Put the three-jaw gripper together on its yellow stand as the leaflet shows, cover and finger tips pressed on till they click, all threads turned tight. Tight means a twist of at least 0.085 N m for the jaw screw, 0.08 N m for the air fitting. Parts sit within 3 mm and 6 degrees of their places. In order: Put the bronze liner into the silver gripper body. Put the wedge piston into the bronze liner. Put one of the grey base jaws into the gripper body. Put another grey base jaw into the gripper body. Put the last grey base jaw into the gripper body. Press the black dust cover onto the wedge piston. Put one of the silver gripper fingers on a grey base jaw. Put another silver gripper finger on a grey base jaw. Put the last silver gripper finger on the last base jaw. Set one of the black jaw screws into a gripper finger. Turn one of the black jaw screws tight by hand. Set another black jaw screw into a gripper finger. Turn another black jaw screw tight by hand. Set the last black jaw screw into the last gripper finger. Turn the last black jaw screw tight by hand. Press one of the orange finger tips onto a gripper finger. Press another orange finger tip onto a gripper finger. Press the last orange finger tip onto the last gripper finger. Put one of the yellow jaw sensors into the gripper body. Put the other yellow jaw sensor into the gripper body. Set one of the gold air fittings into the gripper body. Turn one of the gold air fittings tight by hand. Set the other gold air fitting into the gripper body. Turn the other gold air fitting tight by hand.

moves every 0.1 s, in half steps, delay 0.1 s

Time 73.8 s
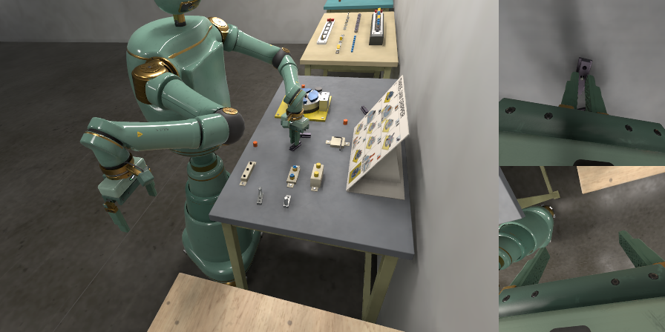C539 R418639380500600500468500405110e476606418 L531698522500600500427500569012e524632593

L499504501
hold
hold
L499500501
L499498501
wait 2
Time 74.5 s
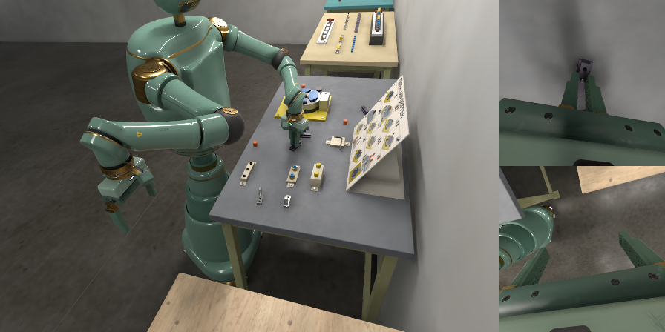C539 R418639380500600500468500405110e476606418 L532700522500600500427500569012e524632593

L500498500500500500488
hold
hold
hold
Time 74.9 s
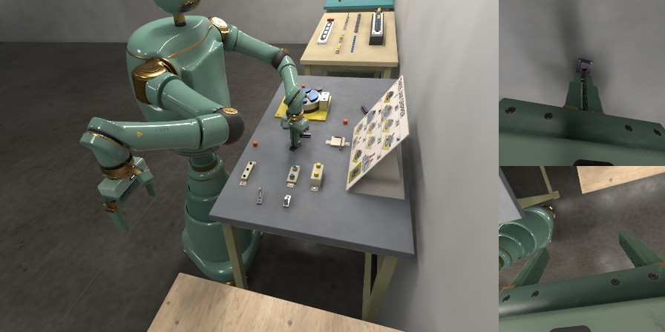C539 R418639380500600500468500405110e476606418 L532699522500600500427500569005e524632593

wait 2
L500470500
L503444508500496500500
L523436546500472500500
L542442585500448500500
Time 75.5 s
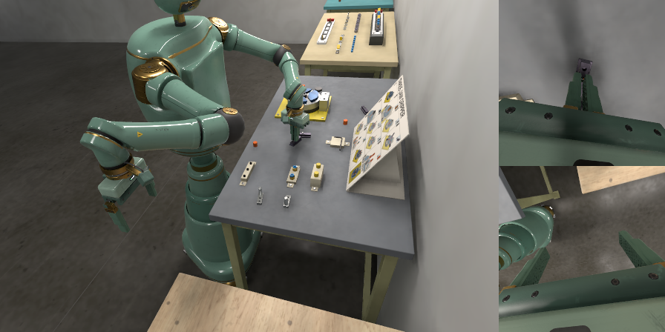C539 R418639379500600500468500405110e476606418 L534690526501600500422501562005e526626598

L548452601500444500500
L548462601501452501500
L550472600501456501500
L550478600501456501500
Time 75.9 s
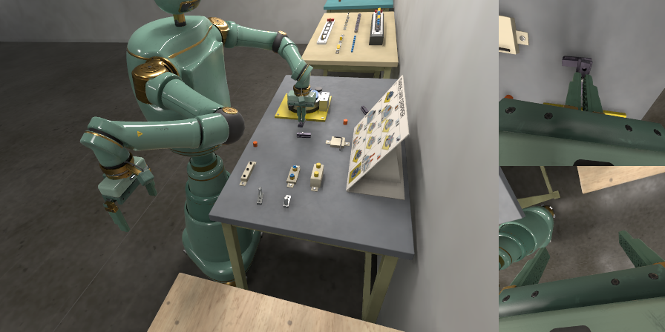C539 R418639380500600500468500405110e476606418 L544682548500600499404500528005e523618617

L550484603500456500500
L548490601500458500500
L544496592503462500500
L539500579503466500500
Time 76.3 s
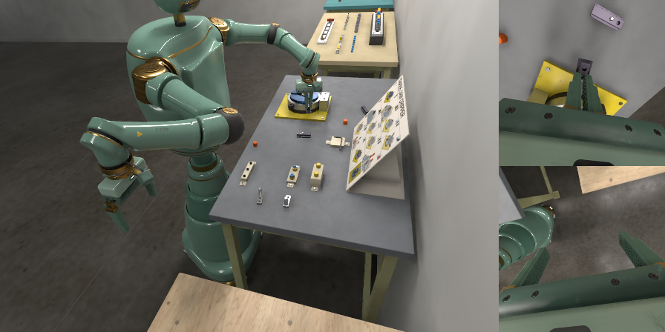C539 R418639380500600500468500405110e476606418 L554680570500600500400500497005e516613631

L531504561501470499500
L522508544500476500500
L510506525500488500500
hold
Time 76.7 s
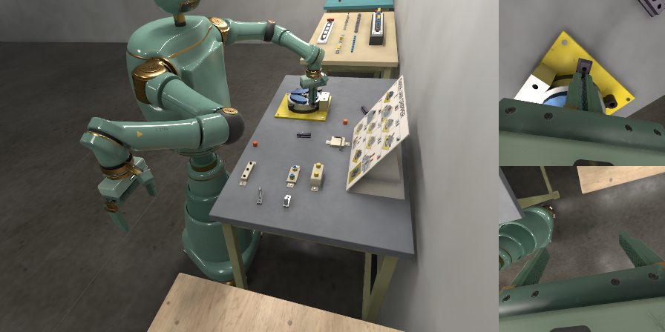C539 R418639380500600500468500405110e476606418 L559681581500600500402500479005e513612634

L500498500
hold
hold
L499504499
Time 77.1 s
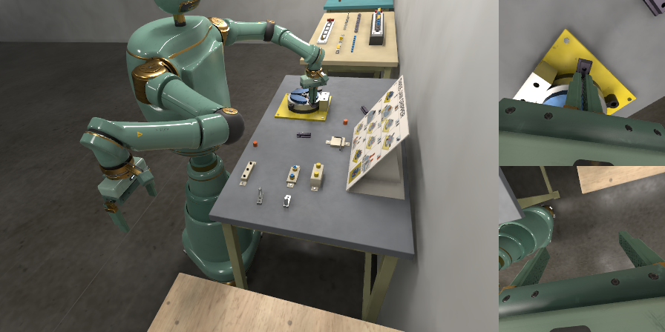C539 R418639380500600500468500405110e476606418 L559681581500600500402500480005e513612635

L499508499
L497510500
L499508501500502500500
L497506503
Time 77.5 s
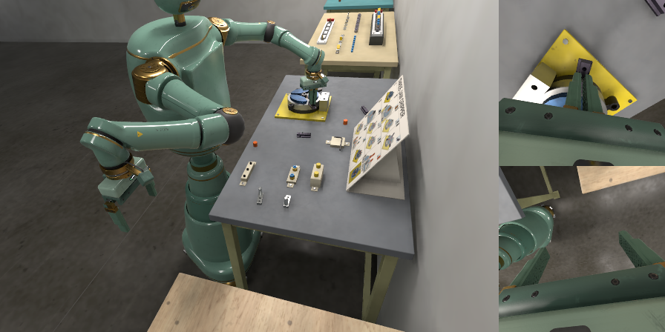C539 R418639380500600500468500405110e476606418 L559683580500600500402500480005e513613634

L497502506
L499500507
L499500507
L499500507
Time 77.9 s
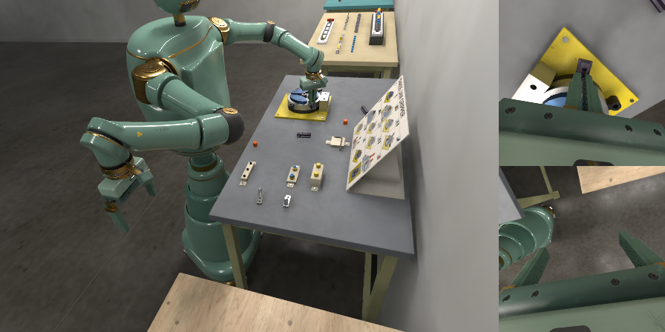C539 R418639380500600500468500405110e476606418 L559684582500600500402500480005e512613635

L497498506
L497498506
L497498506
L498498509
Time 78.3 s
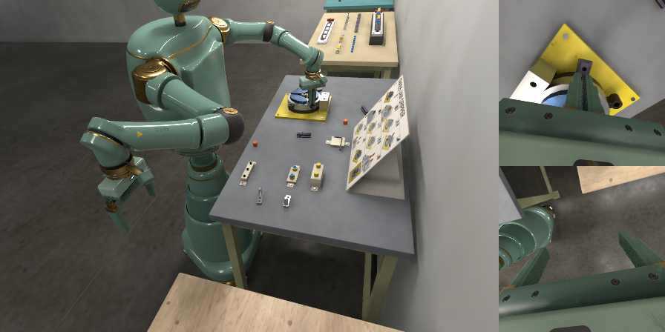C539 R418639380500600500468500405110e476606418 L558684583500600500402500481005e512612636

L498498511
L498498511
L498498511
L498498511
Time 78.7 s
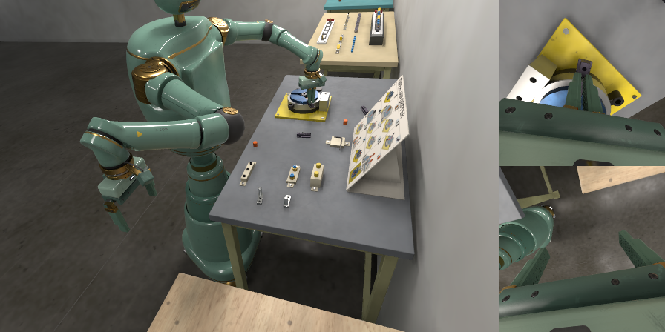C539 R418639380500600500468500405110e476606418 L558684585500600500402500480005e510612637

L498498511
L498498511
L496498513
L496498513501500501500
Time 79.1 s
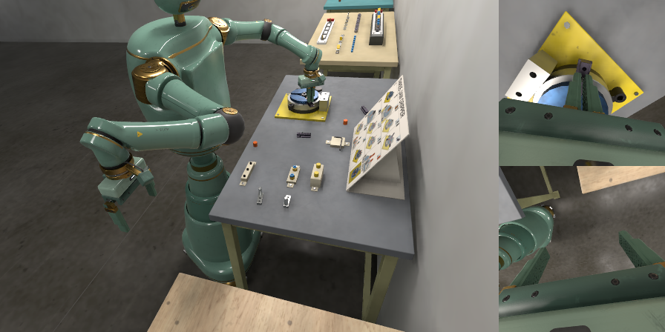C539 R418639380500600500468500405110e476606418 L557684587500600500402500480005e509611638

L498498511
L498498511
L498498511
L498498511
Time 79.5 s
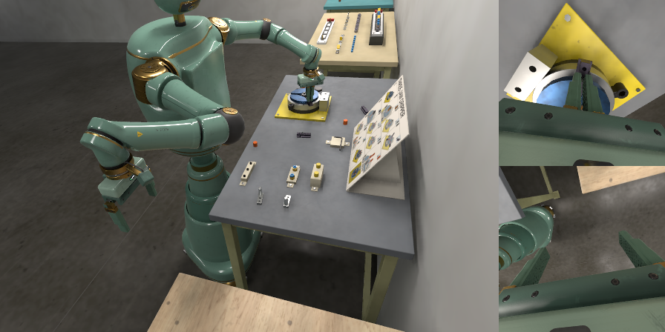C539 R418639380500600500468500405110e476606418 L557684590499600500402499481005e508611640

L498498511
L496498510
L496498510
L496498513
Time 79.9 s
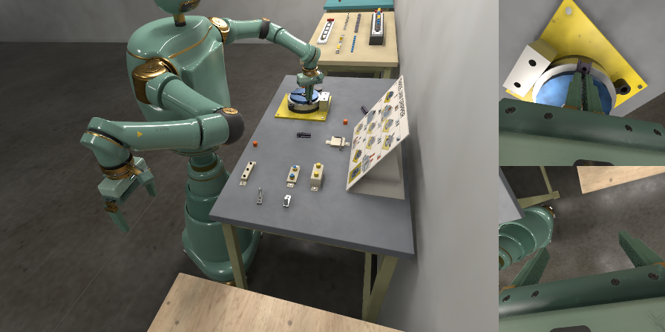C539 R418639380500600500468500405110e476606418 L556684593499600500402499480005e507610641

L496498513
L498498511
L498498511
L498498509
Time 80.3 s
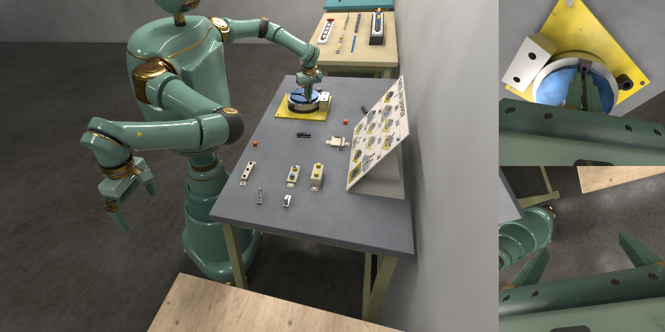C539 R418639380500600500468500405110e476606418 L556684595499600500402499480005e505609643

L497498506
L499498504
hold
hold
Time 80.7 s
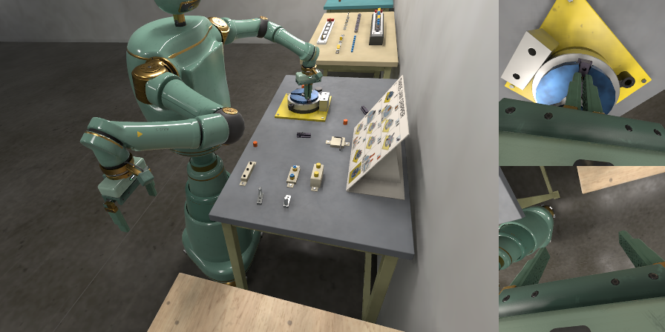C539 R418639380500600500468500405110e476606418 L556684596499600500402499480005e505609643

L499500501500500500511
hold
hold
hold
L500470500
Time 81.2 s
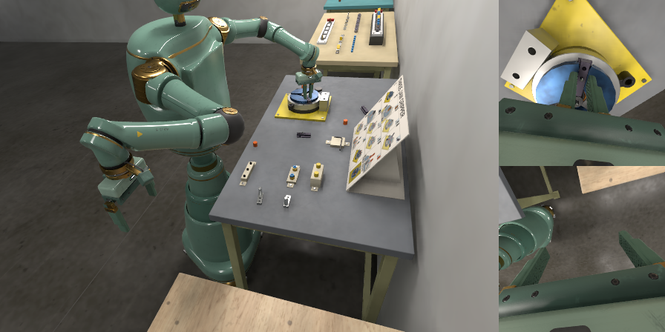C539 R418639380500600500468500405110e476606418 L556684596499600500402499481016e505609643

L507444501500498500496
L545444517501492499500
L581458531501486499500
L579474529500488500500
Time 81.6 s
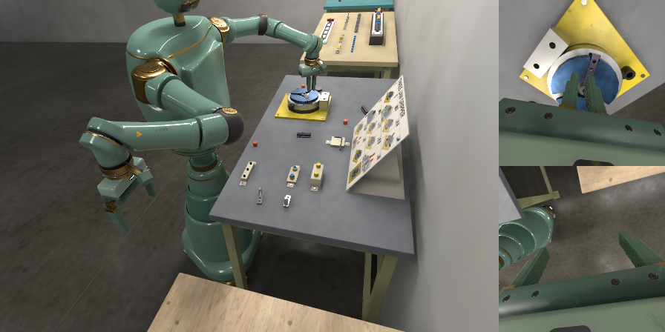C539 R418639380500600500468500405110e476606418 L565673600500600500403500475012e507607642

L556486522500492500500
L527494512
L507498504
hold
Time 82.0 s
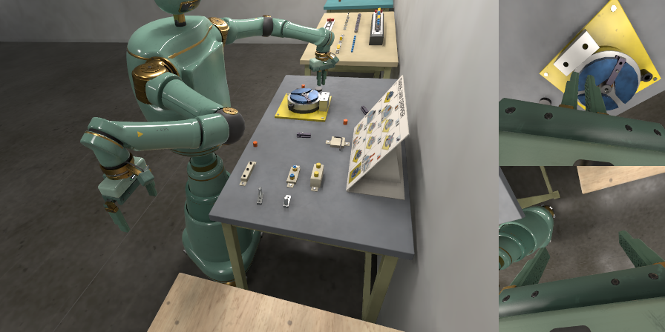C539 R418639380500600500468500405110e476606418 L572671603500600500404500471012e510607639

L500500500
B500501499
B502508490
B506520473
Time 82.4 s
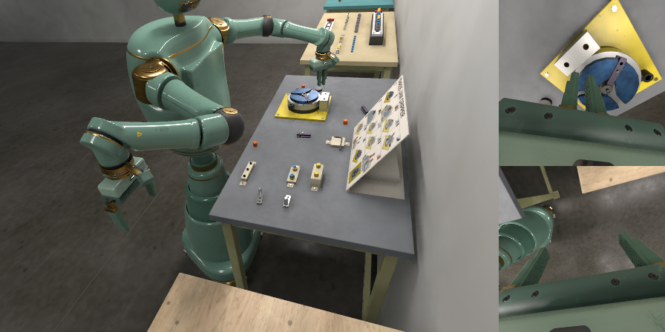C539 R418639380500600500468500405110e476606419 L573671603500600500404500472012e510607639

B511532456
B514541445
B514544441
B513541445
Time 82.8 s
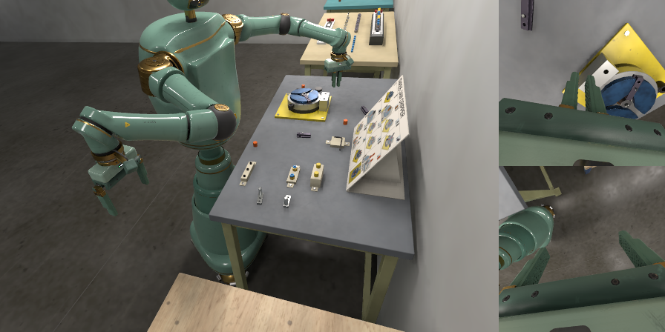C539 R407639396499600500454500411110e470606424 L592671594500600500401500486012e531607639

B511533455
B507522471
hold
hold
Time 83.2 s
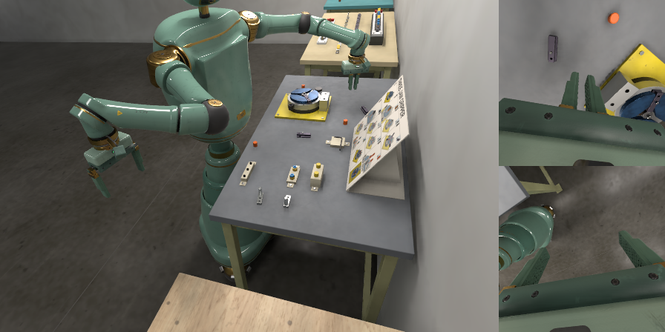C539 R400638409499600500445499417110e465606431 L606671585500600500400500497012e555607635

hold
hold
hold
L528522504500496500500
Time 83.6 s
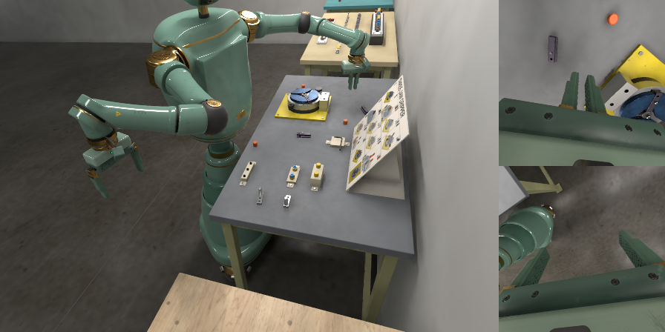C539 R399639409499600500445500417110e465606431 L606671585500600500400500497012e555607635

L554542506500492500500
L563560506500492500500
L564570507500492500500
L553562508499492499500
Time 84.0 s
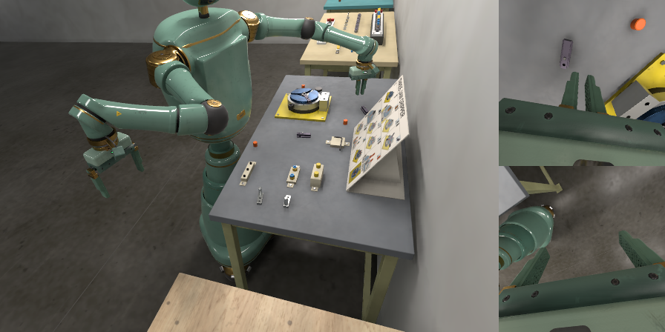C539 R399639409499600500445500417110e465606431 L618683586499600500400499491012e559614624

L538546505500492497500
L521524503
hold
hold
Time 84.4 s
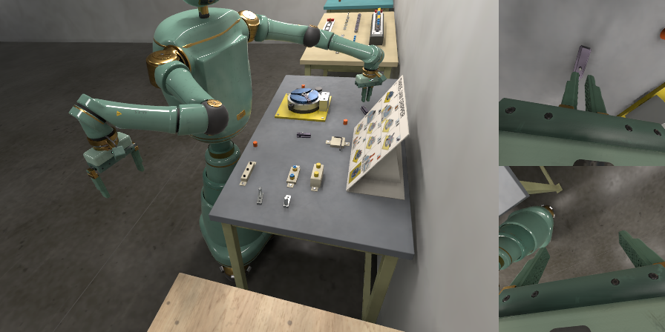C539 R399639409499600500445500417110e465606431 L624690587499600500401499488012e560617616

hold
L501524499500506500500
L503548497499512499500
L503544497
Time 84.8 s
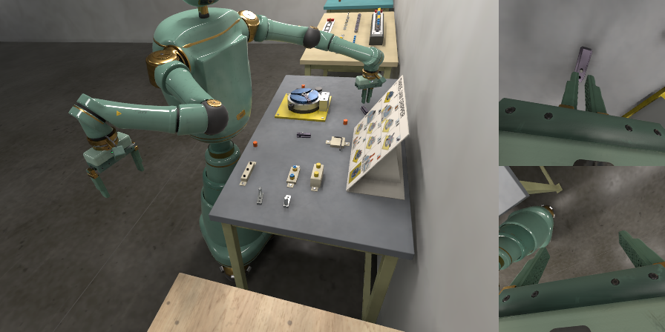C539 R399639409500600500445500417110e465606431 L624693587500600500400500491012e560618615

L500526500501502499500
L499514501
L499512501
L500506500
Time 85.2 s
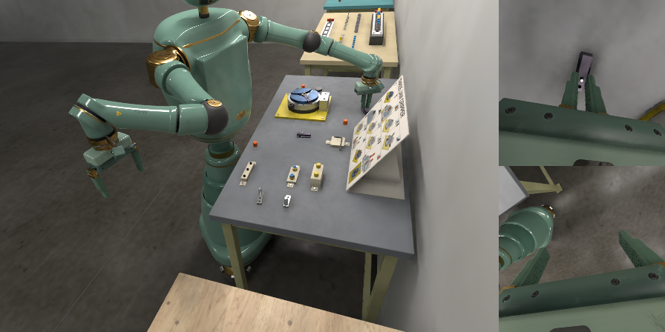C539 R399639409500600500445500417110e465606431 L624699587500600500400500493012e560622611

hold
hold
L500500500
L500498500
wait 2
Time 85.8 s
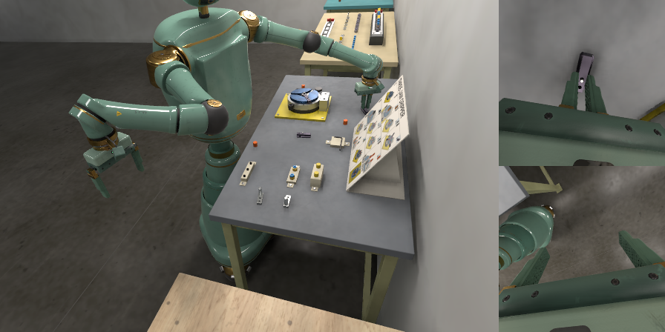C539 R399639409499600500445500417110e465606431 L624699587500600500400500493012e560622611

L500498500500500500488
hold
hold
hold
hold
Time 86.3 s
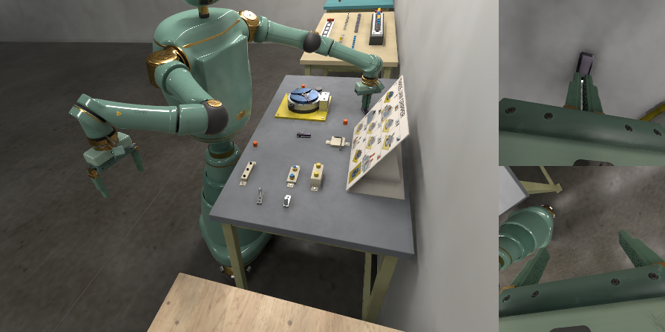C539 R399639409499600500445500417110e465606431 L624699587500600500400500493005e560622611

hold
L499470501
L496438499500504500500
L487424488500522500500
L478422477499540501500
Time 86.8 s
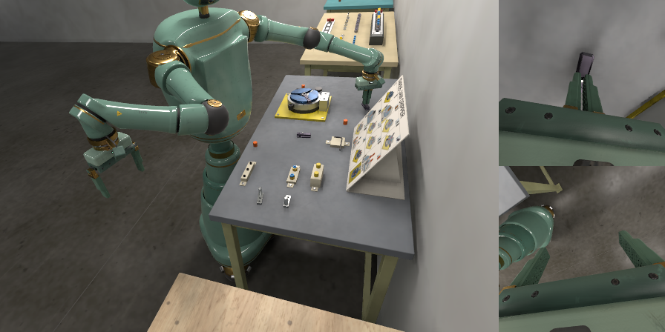C539 R399639409499600500445500417110e465606431 L624691586501600500400501496005e560619615

L478436477499538501500
L484454482499528501500
L491476489499516501500
L497490497
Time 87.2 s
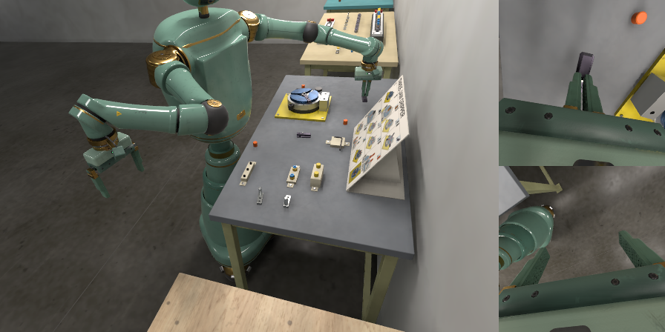C539 R399639409499600500445500417110e465606431 L620679582500600500402501522005e560614621

hold
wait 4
L501498499
hold
L499498499
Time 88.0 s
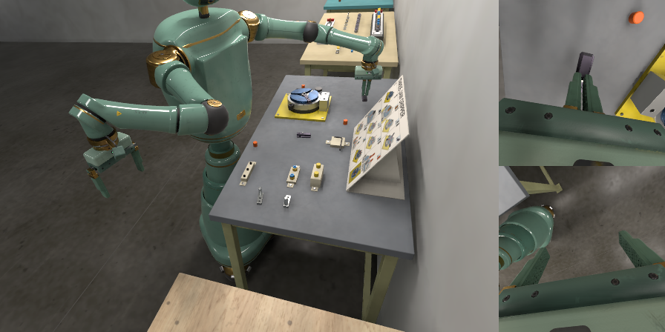C539 R399639409499600500445500417110e465606431 L620678582500600499402500522005e560614621

Le501492501
hold
B496501504
B486504517
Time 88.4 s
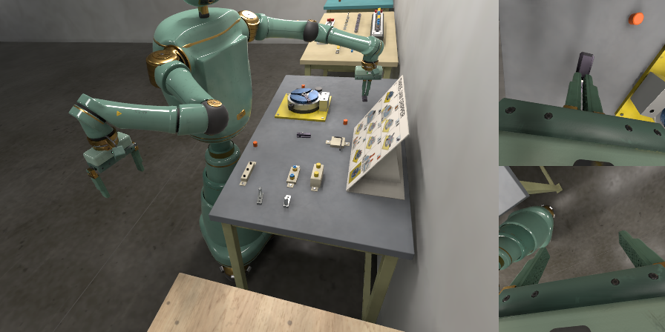C539 R399639409499600500445500417110e465606432 L620678582500600499402500522005e559613622

B472507535
B461509549
B454510557
B454509557
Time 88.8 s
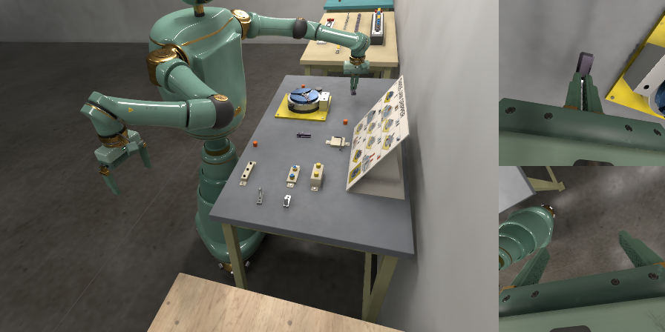C539 R406639413499600500453500412110e469606442 L609679606500600500401500512005e545613640

B459508551
B470507537
B485504519
hold
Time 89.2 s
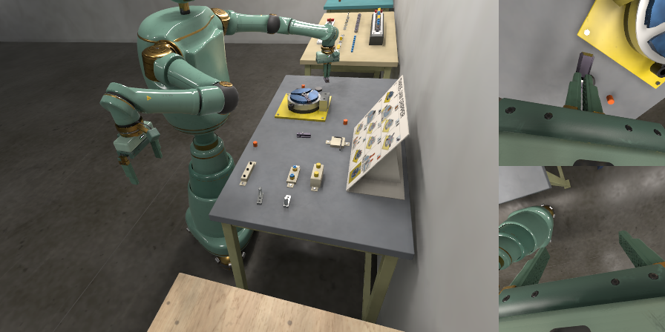C539 R413638421500600500467500406110e472606459 L585678643501600499400501497005e518613666

hold
hold
hold
hold
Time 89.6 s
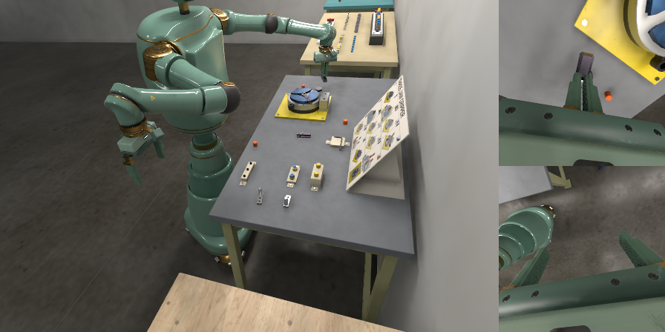C539 R415639421499600500468500405110e472606460 L584679644500600500400500497005e516613668

hold
hold
hold
hold
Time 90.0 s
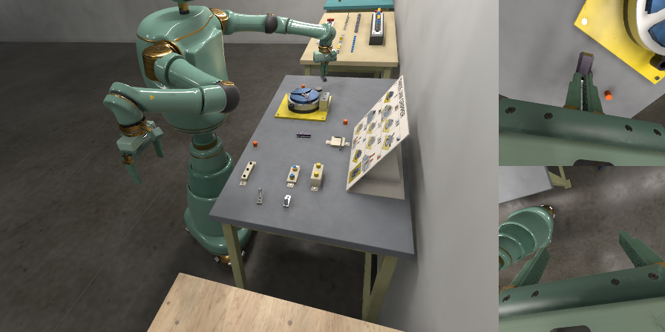C539 R414639421499600500468500405110e472606460 L584679644500600500400500497005e516613668

L483500477500532500500
L470502450500564500500
L465504441500580500500
L465506441499586501500
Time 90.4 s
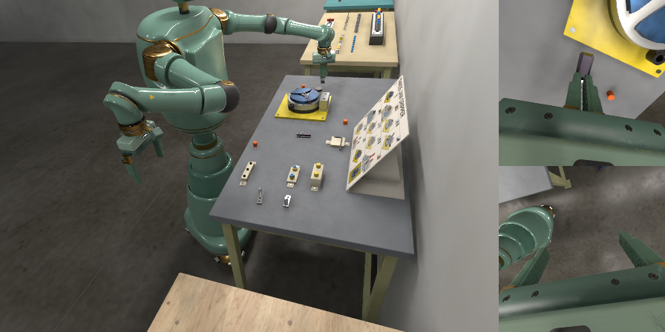C539 R414639421499600500468500405110e472606460 L580679637501600500404501528005e515614668

L470508450499578501500
L476510464500562500500
L488506481500534500500
L495500493500510500500
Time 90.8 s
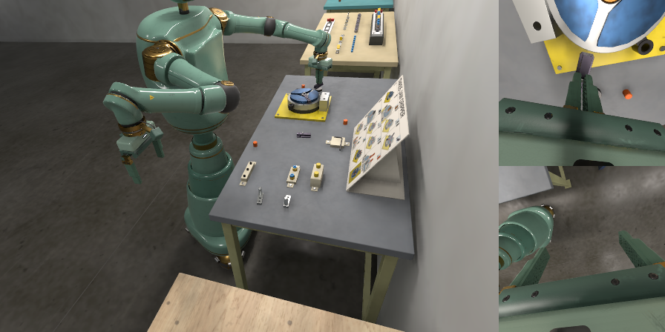C539 R414639421499600500468500405110e472606460 L574681628500600500432500573005e515616668

hold
L499498501500500500500
hold
hold
L500504500
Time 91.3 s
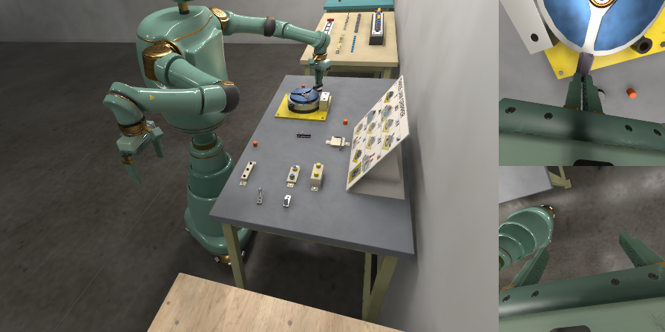C539 R414639421500600500468500405110e472606460 L574681627500600500433500574005e515616668

L501508501
L501510501
L499508499
L497506497
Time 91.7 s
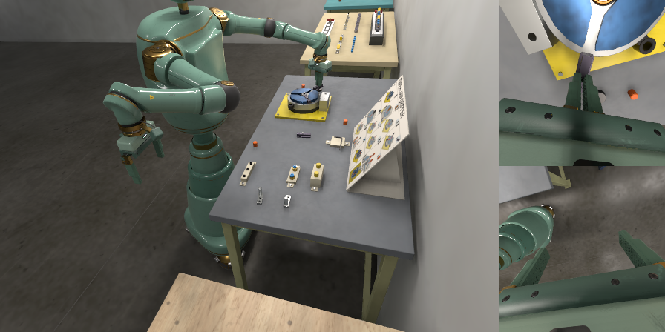C539 R414639421500600500468500405110e472606460 L574683627500600500433500574005e515617667

L496502496
L493500496
L493498496
L496498496
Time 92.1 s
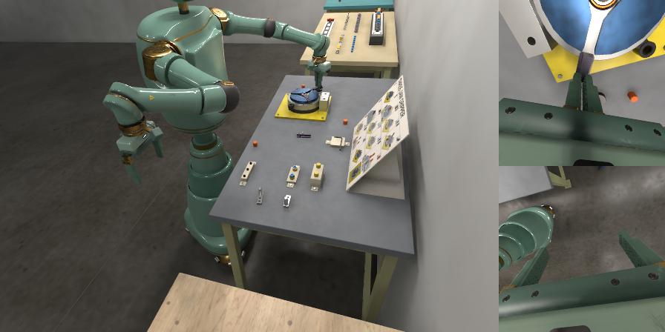C539 R414639421500600500468500405110e472606460 L574684627500600500433500574005e515617667

L497498497
L496498496
L493498496
L491498495
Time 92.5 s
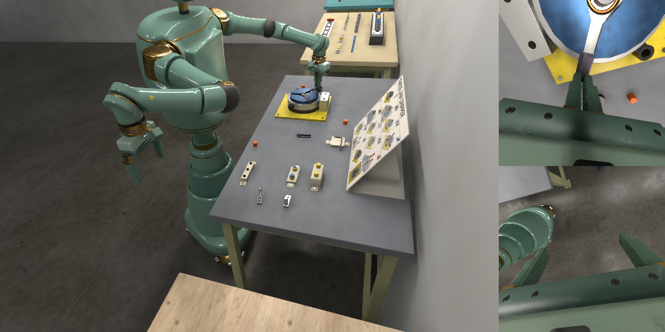C539 R414639421500600500468500405110e472606460 L573684626500600500433500574005e514618667

L490498493
L490500493
L490500493
L490498493
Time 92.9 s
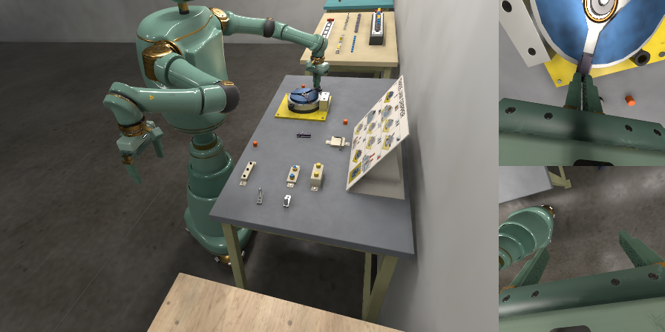C539 R414639421500600500468500405110e472606460 L571684624500600500433500574005e514618668

L490498493
L490500493
L491500492
L491500492
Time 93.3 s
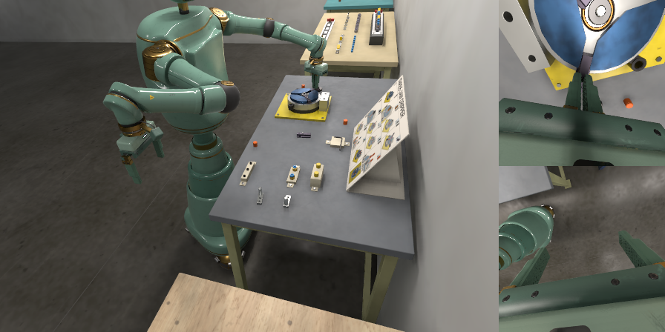C539 R414639421500600500468500405110e472606460 L569684622500600500433500574005e514618668

L490500493
L490500493
L491500492
L491500492
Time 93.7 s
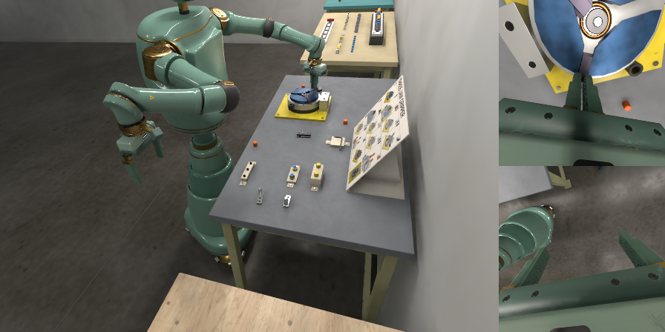C539 R414639421500600500468500405110e472606460 L567684621500600500433500574005e514618669

L490500493
L490500493
L490500493
L491500492
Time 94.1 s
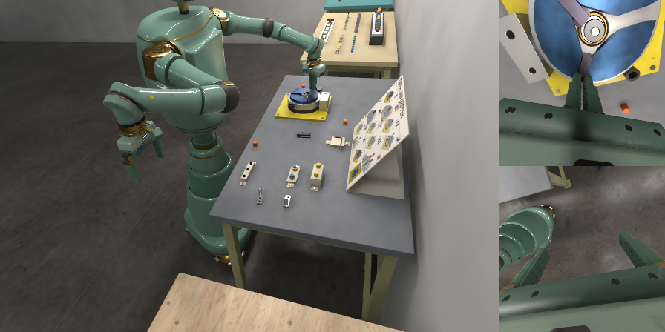C539 R414639421500600500468500405110e472606460 L565684619500600500433500574005e513618669

L491500492
L490498493
L490498493
L493498493
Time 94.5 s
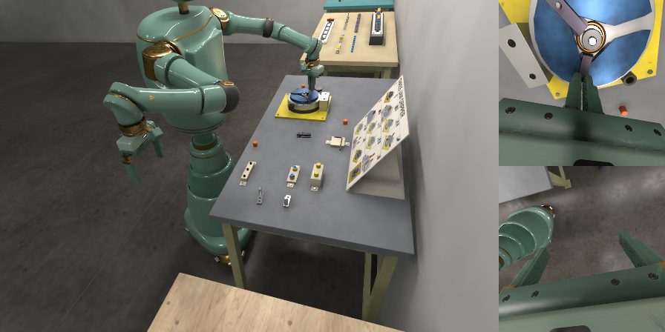C539 R414639421499600500468500405110e472606460 L563684617500600500433500574005e513618669

L494498495
hold
hold
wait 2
L499498501
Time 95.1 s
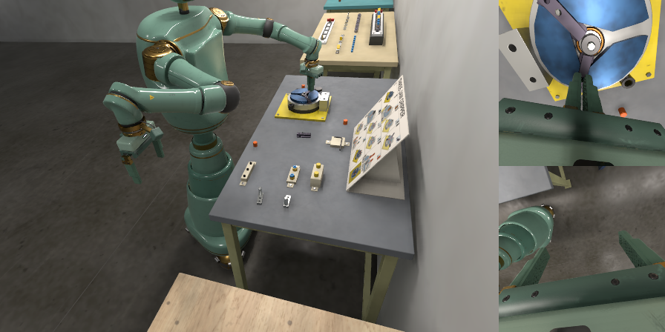C539 R414639421500600500468500405110e472606460 L563684617500600500433500574005e513618669

hold
hold
L499500501500500500511
hold
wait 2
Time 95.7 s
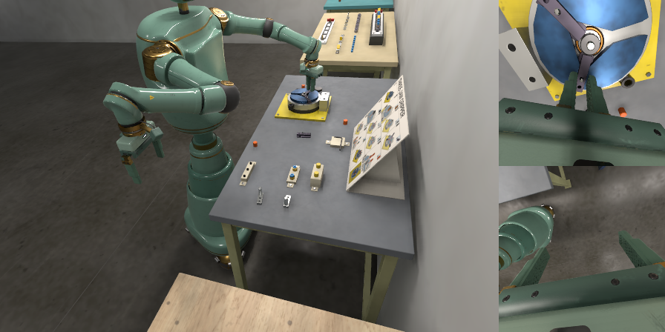C539 R414639421500600500468500405110e472606460 L562684617500600500433500574016e513618669

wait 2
L500470500
L497444492500504500496
L484448450500526500500
L470464405500548500500
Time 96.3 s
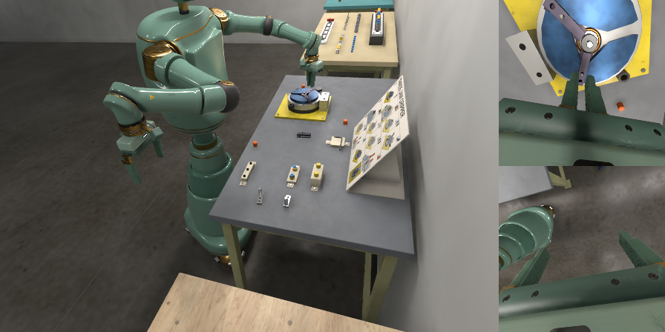C539 R414639421500600500468500405110e472606460 L562676615501600500436500577012e514615670

L467480385500550500500
L467496385499542501500
L468506390499538501500
L469512392500538500500
